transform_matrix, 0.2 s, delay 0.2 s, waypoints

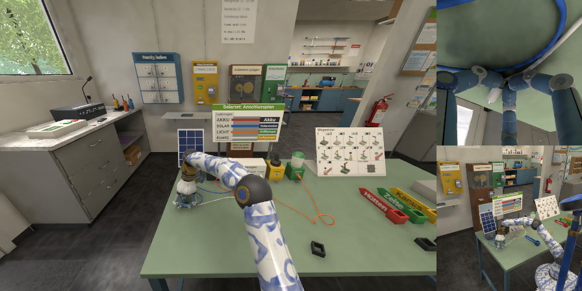R 523 309 763, -18 19 -97, -96 -27 12, 6, tips 0 -18 133, 7 4 134, -7 4 134. Base. Camera 31 150 1328, 90 -1 -45, -1 -100 0
matrix: 0.236 -0.956 -0.175 0.523 -0.944 -0.268 0.192 0.309 -0.230 0.120 -0.966 0.763; gripper: 0.006; thumb: 0.000 -0.018 0.133; index: 0.007 0.004 0.134; middle: -0.007 0.004 0.134
base: 0.000 0.000 0.000

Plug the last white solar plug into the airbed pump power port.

matrix: 0.231 -0.957 -0.176 0.512 -0.944 -0.264 0.198 0.309 -0.236 0.121 -0.964 0.763; gripper: 0.000; thumb: 0.000 -0.014 0.132; index: 0.001 0.001 0.130; middle: -0.001 0.001 0.130
